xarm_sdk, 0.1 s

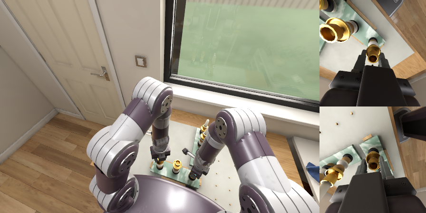R 282 -88 135, 0 -1 -100, -96 27 0, 39. L 282 113 166, -1 0 -100, -52 86 0, 39. Base. Camera 17 26 901, 64 22 -74, 32 -95 0
right.set_servo_cartesian([281.8, -88.0, 135.4, -179.9, -0.5, -105.5])
right.set_gripper_position(350)
left.set_servo_cartesian([282.1, 112.9, 166.1, 179.8, -0.4, -148.8])
left.set_gripper_position(351)
base.move(0.0, 0.0, 0.0)

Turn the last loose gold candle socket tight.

right.set_servo_cartesian([282.0, -88.2, 135.5, -180.1, 0.0, -78.2])
left.set_servo_cartesian([282.1, 112.9, 165.7, 179.5, -0.1, -121.8])
